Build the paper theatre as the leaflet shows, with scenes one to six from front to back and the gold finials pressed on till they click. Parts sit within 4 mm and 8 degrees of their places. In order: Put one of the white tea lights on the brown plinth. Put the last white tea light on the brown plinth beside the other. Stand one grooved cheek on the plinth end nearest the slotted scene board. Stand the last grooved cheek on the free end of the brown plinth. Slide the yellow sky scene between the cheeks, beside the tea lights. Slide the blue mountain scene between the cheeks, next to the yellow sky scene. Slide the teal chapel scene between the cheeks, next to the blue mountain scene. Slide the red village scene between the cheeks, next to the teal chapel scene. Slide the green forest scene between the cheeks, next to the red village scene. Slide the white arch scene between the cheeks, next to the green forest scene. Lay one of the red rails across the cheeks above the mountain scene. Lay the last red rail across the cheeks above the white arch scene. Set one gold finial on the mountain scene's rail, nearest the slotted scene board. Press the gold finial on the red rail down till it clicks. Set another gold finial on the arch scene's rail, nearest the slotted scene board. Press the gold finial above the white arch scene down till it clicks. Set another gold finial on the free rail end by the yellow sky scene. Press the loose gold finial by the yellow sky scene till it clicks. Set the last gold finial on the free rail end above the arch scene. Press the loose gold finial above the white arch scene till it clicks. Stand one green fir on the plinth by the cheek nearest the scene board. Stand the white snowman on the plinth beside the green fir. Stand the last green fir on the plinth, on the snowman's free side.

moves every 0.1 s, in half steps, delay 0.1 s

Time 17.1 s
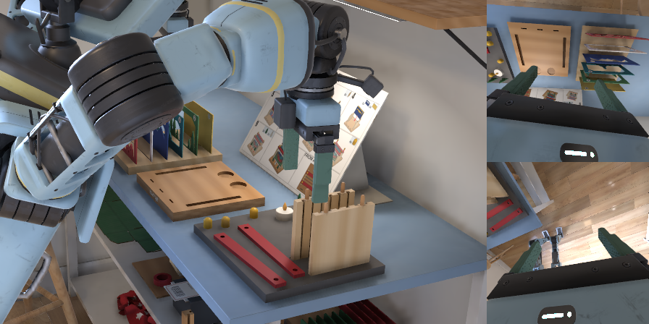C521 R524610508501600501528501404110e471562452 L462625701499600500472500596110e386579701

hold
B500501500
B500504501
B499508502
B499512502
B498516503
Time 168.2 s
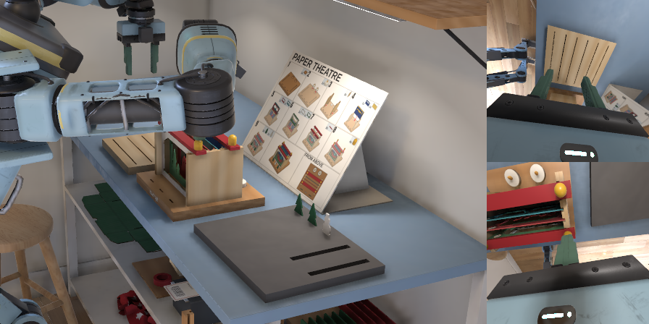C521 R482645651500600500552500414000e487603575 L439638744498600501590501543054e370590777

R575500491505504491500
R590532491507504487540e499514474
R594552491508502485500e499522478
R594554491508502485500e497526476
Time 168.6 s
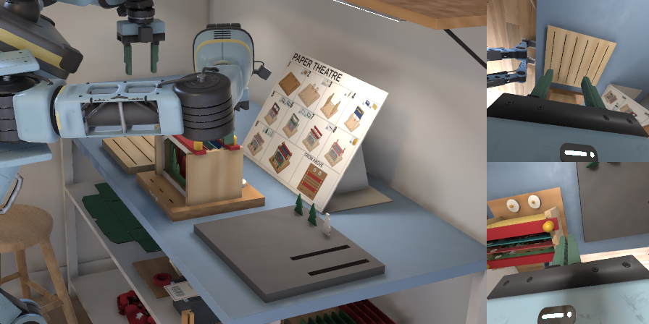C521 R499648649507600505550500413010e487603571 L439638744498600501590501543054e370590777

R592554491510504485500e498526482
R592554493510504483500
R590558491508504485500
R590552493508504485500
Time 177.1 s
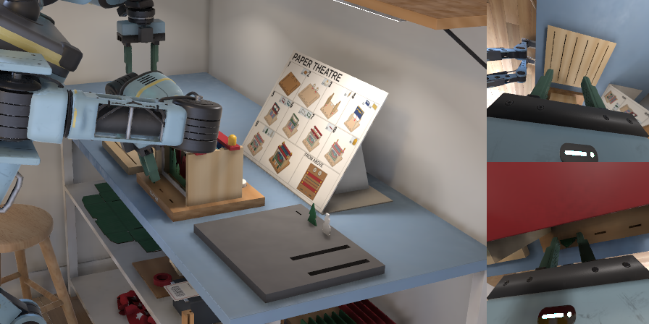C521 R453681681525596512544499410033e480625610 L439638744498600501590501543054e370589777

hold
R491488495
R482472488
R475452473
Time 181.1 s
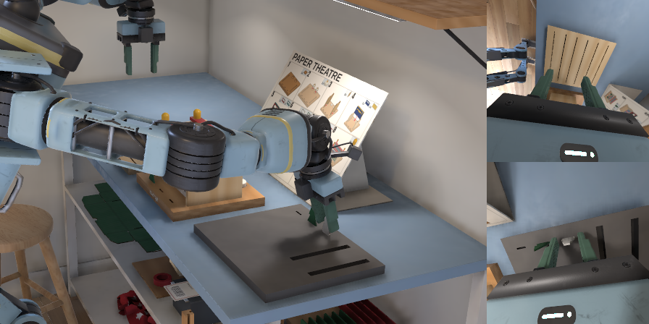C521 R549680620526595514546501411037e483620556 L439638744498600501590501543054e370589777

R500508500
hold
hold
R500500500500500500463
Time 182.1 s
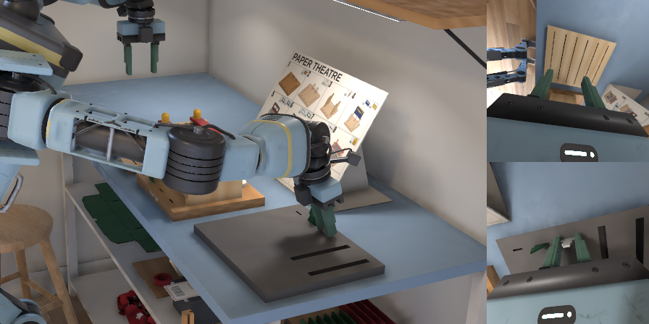C521 R549682621526595514546501411025e483622556 L439638744498600501590501543054e370589777

R498476500
R484456502e498474486
R464444502e495470474
R436450504e490476463
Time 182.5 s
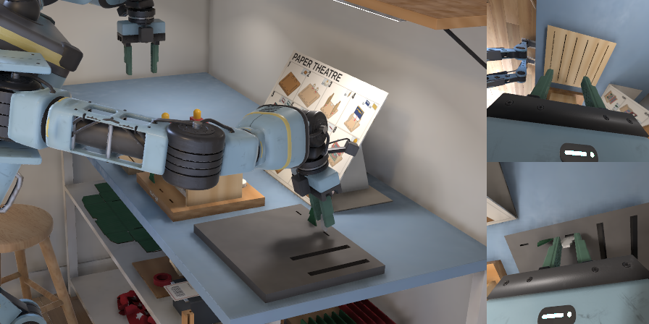C521 R546675621526595514546501411025e483619555 L439637744498600501590501543054e370589777

R412468506e485484456
R398482508e483490456
R394492509500502502500e483498462
R394494507e487496471
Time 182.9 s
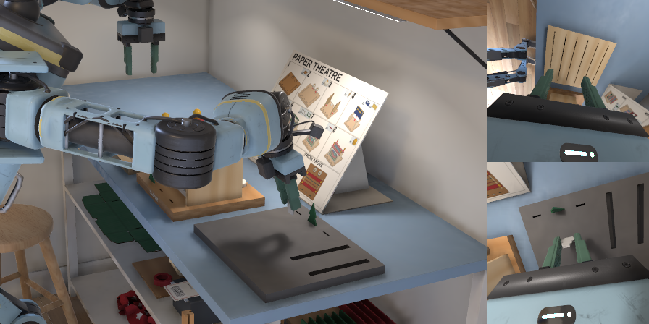C521 R527669622527595514546500411025e480615546 L439638744498600500590501543054e370589777

R394496509e489496477
R395496511
R395498515
R398498520
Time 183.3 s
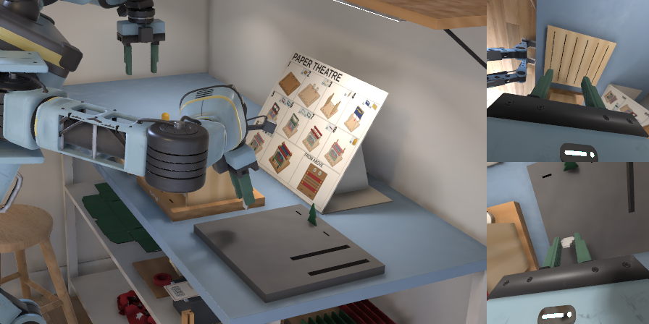C521 R504668624527595514545501411025e477614541 L439638744498600500590501543054e370589777

R399498530500502500500
R402498540e522502552
R407498549e528500569
R414500559e530504585
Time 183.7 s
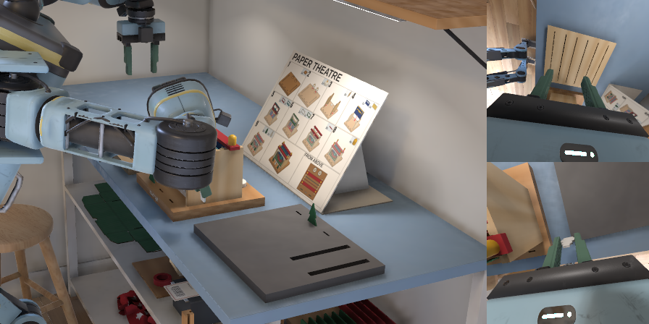C521 R482668632527595513544500410025e480616547 L439637744498600501590501543054e370589777

R421502568e528508601
R429502577e522510616
R437504584e514508621
R446510591500502502500
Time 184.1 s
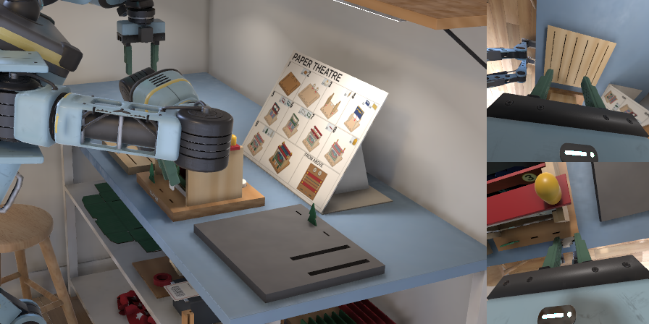C521 R466668647527595513544500410025e486617568 L439637744498600501590501543054e370589777

R456516590
R475530574
R494538553
R506532530
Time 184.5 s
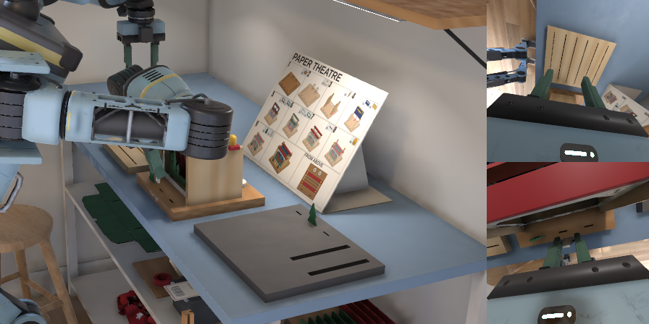C521 R458673665526596512543499410025e486621592 L439638744498600501590501543054e370589777

R507520511
R504510503
hold
hold
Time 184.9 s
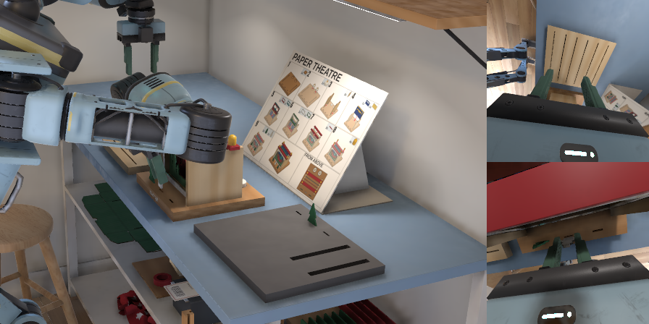C521 R459677667526596513543500410025e485624595 L439638744498600501590501543054e370589777

hold
R500506500498500500500
R500512500498498502500
R500512500
R502506500
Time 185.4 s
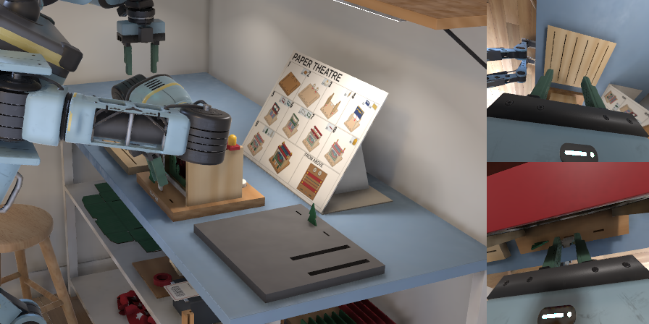C521 R459679667525596512544500410025e485624595 L439638744498600501590501543054e370589777

R504502500
R504502502
R504504502
R504504502
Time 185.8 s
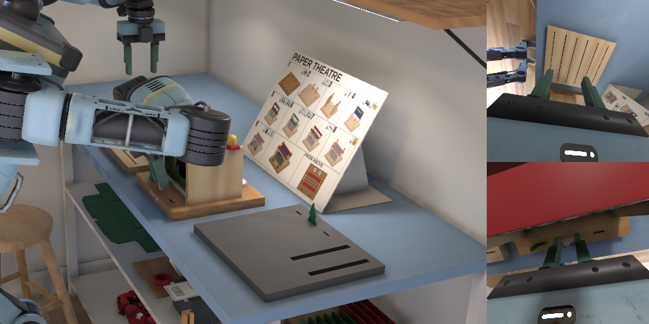C521 R460679667525596512544500410025e485625594 L439638744498600501590501543054e370589777

R502504502
R500506502
R500506500
hold
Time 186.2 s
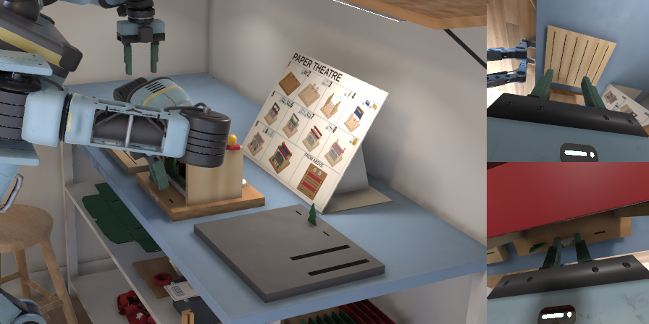C521 R460680668525596512544500410025e485626594 L439638744498600501590501543054e370589777

hold
hold
R500504500
R500508500
R500508500
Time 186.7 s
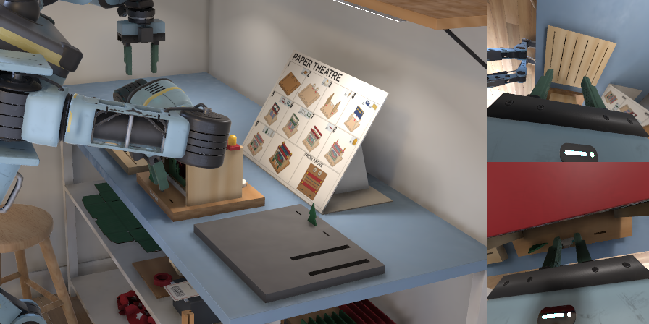C521 R460681668525596512544500410025e485626594 L439638744498600501590501543054e370589777

R500506500e498498504
R500504500e500494502
hold
hold
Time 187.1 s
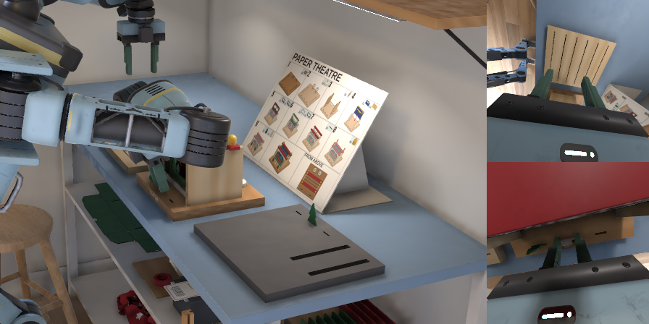C521 R460682668525596512544500410025e484626594 L439637744498600501590501543054e370589777

R500500500498502500510
R500500500498502500508
R500500500500500500500
hold
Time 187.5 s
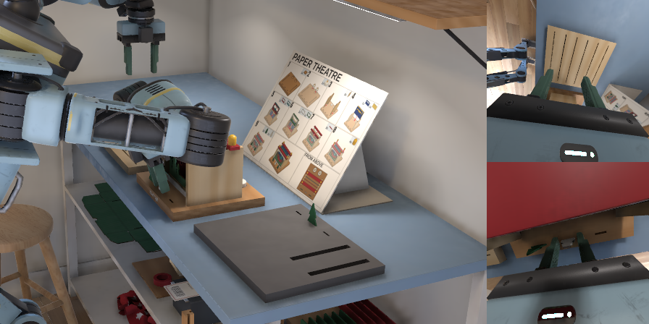C521 R460682668525596511543499410033e484626595 L439638744498600501590501543054e370589777

hold
hold
hold
hold
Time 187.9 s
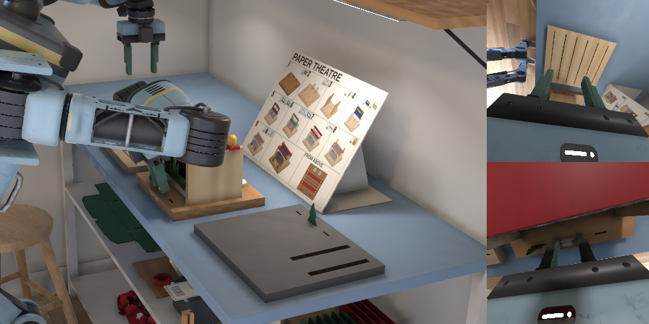C521 R460682667525596511544499410033e484626595 L439638744498600501590501543054e370589777

hold
hold
hold
hold
